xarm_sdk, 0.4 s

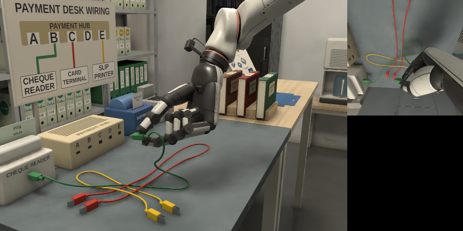R 670 221 1004, 31 91 -28, -19 -23 -95, 0, tips 23 63 175, 22 90 177, 9 64 89, -15 61 80, -31 59 72. Base. Camera 172 680 1223, 65 -71 -27, -74 -68 0
arm.set_servo_cartesian([669.5, 220.8, 1003.8, -106.5, 5.4, -20.6])
arm.set_gripper_position(0)
arm.move_thumb(22.7, 63.1, 175.1)
arm.move_index(22.2, 90.2, 177.4)
arm.move_middle(9.1, 63.7, 88.8)
arm.move_ring(-14.6, 60.7, 79.6)
arm.move_little(-31.0, 59.3, 72.1)
base.move(0.0, 0.0, 0.0)

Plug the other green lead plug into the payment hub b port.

arm.set_servo_cartesian([663.4, 224.9, 1006.8, -104.9, 8.2, -21.0])
arm.set_gripper_position(3)
arm.move_thumb(22.7, 80.1, 169.1)
arm.move_index(24.3, 72.2, 172.4)
arm.move_middle(9.0, 63.4, 88.7)
arm.move_ring(-14.6, 61.7, 78.6)
arm.move_little(-30.4, 59.3, 72.0)
base.move(0.0, 0.1, 0.0)
